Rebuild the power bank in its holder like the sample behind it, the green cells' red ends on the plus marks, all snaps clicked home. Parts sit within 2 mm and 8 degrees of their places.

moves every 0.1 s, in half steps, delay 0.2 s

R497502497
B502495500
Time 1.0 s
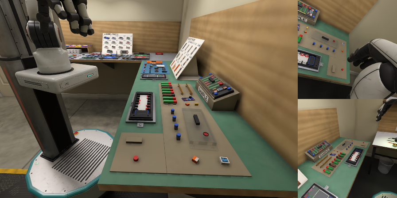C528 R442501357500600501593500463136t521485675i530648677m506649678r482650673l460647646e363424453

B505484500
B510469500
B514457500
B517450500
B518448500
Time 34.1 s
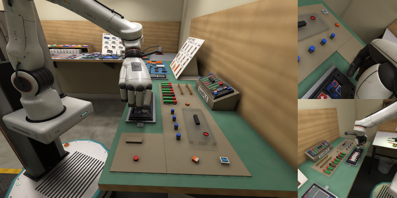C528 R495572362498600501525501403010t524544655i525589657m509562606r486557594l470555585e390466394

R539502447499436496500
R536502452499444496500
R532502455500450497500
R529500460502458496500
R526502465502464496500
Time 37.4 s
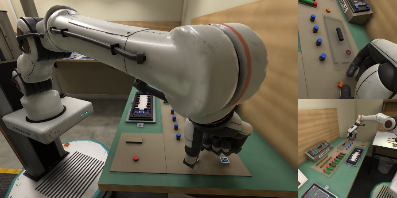C528 R534576313499600501571500571010t524544655i525589657m509562606r486557594l470555585e433509347

hold
R502512496
R502528496500498497500
R502538496
R500536497500498500500
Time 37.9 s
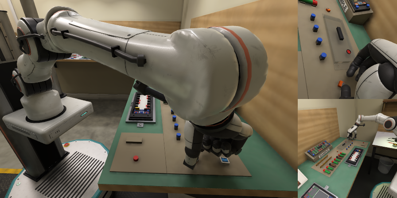C528 R534578313500600501570500571010t524544655i525589657m509562606r486557594l470555585e433509346

R502524499
R502514499
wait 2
Rt500506500i500498501
Rt500508500i500496501
hold
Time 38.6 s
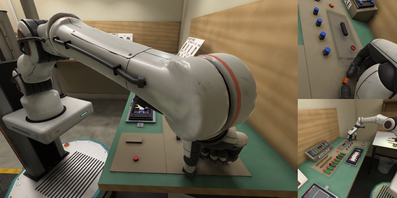C528 R534582313500600501570500572010t524544655i525588656m509562606r486557594l470555585e433510346

Ri500496501
Rt500502500i500496501
Rt501498499i500499500
Rt501500498i500498499m500500498r500500498l500501498
Rt501502497i501497498m500499495r500500496l501500496
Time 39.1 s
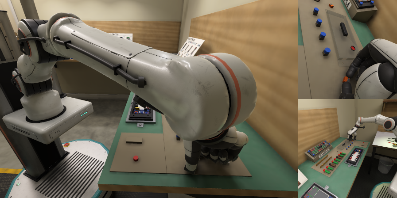C528 R534582313500600501570499572000t524552655i525584657m509562605r486557594l470555585e433510346

R500500497t500503498i500498499r500500496l501501496
R500476497t500504499i500498500m500500495r500500496l501501496
R498454501500502500500m500500495r500500496l501501496
R486454514500508500500i500497499r500500496
R472470532500516500500i501496498m500500496r500501496l500501497
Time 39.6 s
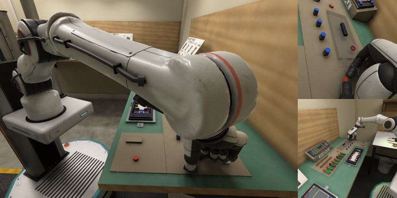C528 R534581313500600501570500572000t524551653i526583656m509561600r486557589l470556580e433510346

R463484544500520500500m500500496r500501496l500501497
R457494549500522500500m500500496r500501496l500501497
R453500553501526502500m500500496r499501496l500501497
R448502559501528502500
R441504570501532502500m500502498r499502498l500501498
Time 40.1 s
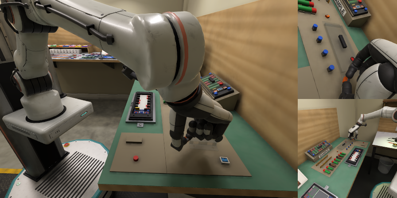C528 R525572323500600500581500559000t524552654i526583656m509562593r486558582l470558574e418486360

R438504573500534500500
R434504576500534500500
R434504576501534502500m500501499r500502499
R434504576503534503500
R434506576501534502500
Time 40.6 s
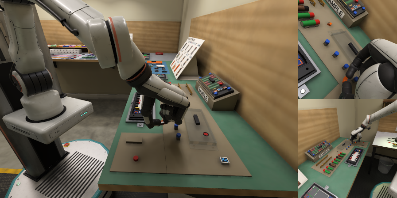C528 R508572343501600500595499531000t524552654i526583656m509564590r486560580l469559572e395469379

R435508575500534503500
R443512566500530503500
R457516549501522502500
R475516526501512502500
R492510509
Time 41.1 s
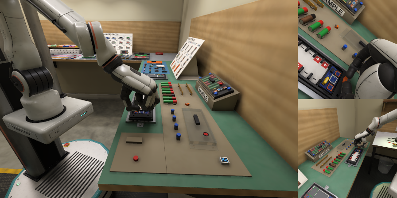C528 R492573361500600500600500502000t524552654i526583656m509564589r486561579l469559572e375465393

hold
hold
R500502497501500502500
hold
R500504497
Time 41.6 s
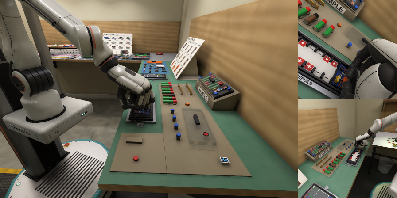C528 R489575365500600501600500496000t524552654i526583656m509564589r486561579l469559572e371465394

R496508495500504500500
R493512495501506502500
R496514495
R499516496
hold
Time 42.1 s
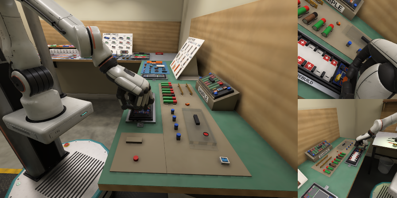C528 R488576365499600501600501493000t524552654i526583656m509564589r486561579l469559572e370465394

hold
hold
Rt501503500
Rt500501500i500498499
Rt500500499i500501500
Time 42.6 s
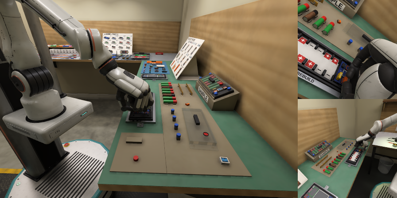C528 R487577365499600501600501493000t524552654i526583656m509564589r486561579l469559572e371465394

Rt500499499
Rt500498499i500502500
Rt500498500i500502500
Rt500497500i500503500
Rt500495500i499503500m500499505r500499502l500499502
